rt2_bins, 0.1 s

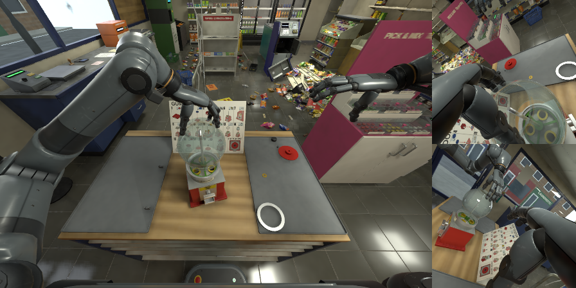R 518 -361 415, 8 39 -92, 18 90 40, 96, tips 17 -31 110, 31 123 112, 6 125 113, -20 125 109. L 476 49 384, -2 0 -100, -42 91 1, 92, tips 17 8 123, 29 -101 124, 6 -101 125, -17 -94 121. Base. Head 0 46. Camera 131 0 663, 70 0 -72, 0 -100 0

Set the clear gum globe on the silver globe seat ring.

0 128 128 123 128 128 128 0 128 128 128 128 128 128 128 128 128 128 128 128 128 127 123 128 128 128 48 128 128 128 128 128 128 128 128 128 128 128 128 128 128 128 128 128
